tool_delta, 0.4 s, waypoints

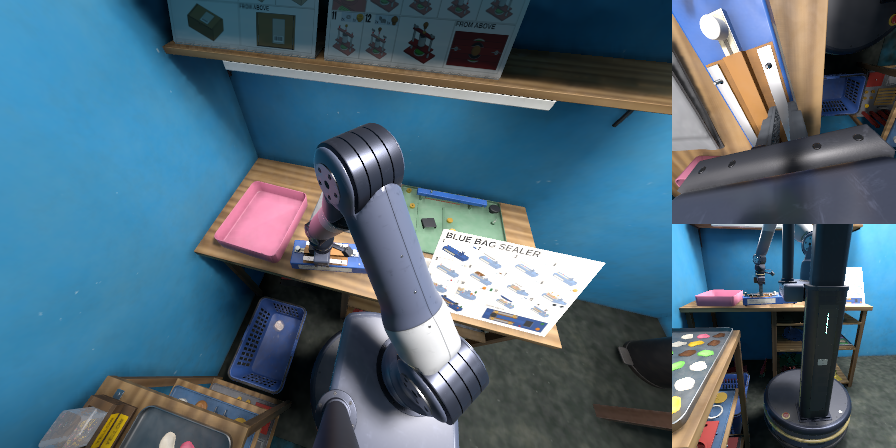R -39 741 346, 2 100 6, -7 6 -100, 15. Base. Head 14 56. Camera 1603, 0 83 56, 100 0 0

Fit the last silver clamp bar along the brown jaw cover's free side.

R501499504500501503485 B500500500
